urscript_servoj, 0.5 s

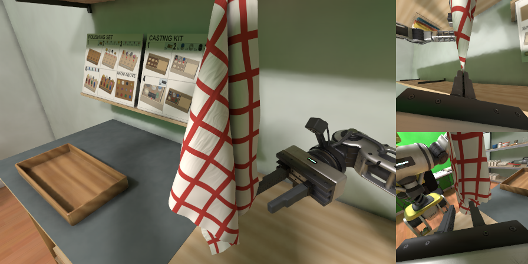R joints 77 18 -79 63 -28 94 -90, 405 29 1040, -72 65 -25, 67 74 0, 32. L joints 136 54 -74 109 -65 70 -170, 368 100 1364, 58 -64 -50, 80 56 22, 2. Torso joints 396. Base. Head 24 27. Camera 124 37 1299, 81 36 -46, 41 -91 0
servoj([1.3525, 0.3058, -1.3724, 1.0988, -0.4930, 1.6362, -1.5670]) # right
rq_move(180) # right
servoj([2.3693, 0.9401, -1.2973, 1.8962, -1.1308, 1.2175, -2.9741]) # left
rq_move(251) # left
set_torso([0.396])
set_base([0.000, 0.000, 0.0000])
set_head([0.4177, 0.4724])

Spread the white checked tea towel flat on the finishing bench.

servoj([1.3238, 0.3198, -1.3748, 1.2216, -0.5089, 1.5348, -1.5343]) # right
servoj([2.3695, 0.9397, -1.2969, 1.8961, -1.1302, 1.2177, -2.9749]) # left
rq_move(248) # left
